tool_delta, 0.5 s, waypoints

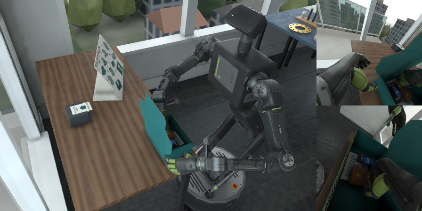R 69 1105 991, 0 100 -1, 17 -1 -99, 14, tips 17 26 107, 18 66 108, 6 43 74, -10 40 66, -21 39 60. L 116 990 755, -34 58 74, 91 0 42, 65, tips 15 -6 125, 21 -88 126, 4 -85 125, -12 -85 121, -27 -87 109. Base. Camera 1134, 2 66 75, 100 -3 0

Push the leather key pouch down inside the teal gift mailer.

R500499523500500500496t500502499i500497498m500500496r501500496l500501497 L520507534500500500492t500497500i500504500m500501500r500500500l500500500 B500500500
